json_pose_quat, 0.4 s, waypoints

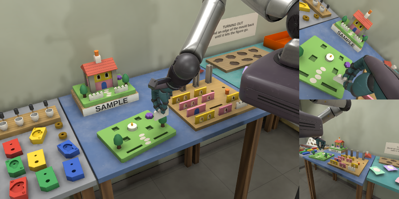R 423 174 117, 0 0 -100, 99 -16 1, 3, tips 15 38 124, 24 55 125, 6 57 125, -10 41 59, -22 40 53. Base. Camera -181 748 671, 64 -56 -52, -67 -74 -4
{"arm": {"position": [0.423, 0.174, 0.117], "rotation": [0.003, 0.761, 0.648, 0.001], "gripper": 0.003, "thumb": [0.015, 0.038, 0.124], "index": [0.024, 0.055, 0.125], "middle": [0.006, 0.057, 0.125], "ring": [-0.010, 0.041, 0.059], "little": [-0.022, 0.040, 0.053]}, "base": [0.000, 0.000, 0.000]}

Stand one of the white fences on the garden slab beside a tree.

{"arm": {"position": [0.425, 0.280, 0.097], "rotation": [0.002, 0.769, 0.639, -0.002], "gripper": 0.000, "thumb": [0.016, 0.045, 0.122], "index": [0.023, 0.051, 0.124], "middle": [0.006, 0.054, 0.125], "ring": [-0.010, 0.041, 0.060], "little": [-0.021, 0.041, 0.054]}, "base": [0.000, 0.001, 0.000]}
